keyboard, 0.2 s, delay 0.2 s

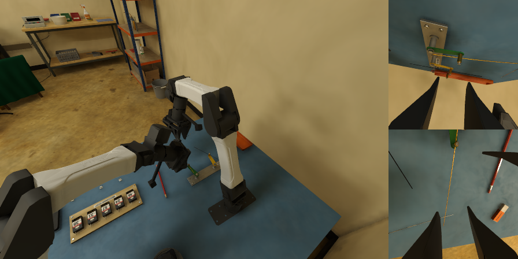R -58 527 502, -20 96 -20, -63 -28 -73, 40. L -50 555 385, 63 65 43, -57 0 82, 40. Camera 1501, 0 68 73, 100 0 0

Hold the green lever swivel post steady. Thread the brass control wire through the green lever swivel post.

L> a6 r9 s6
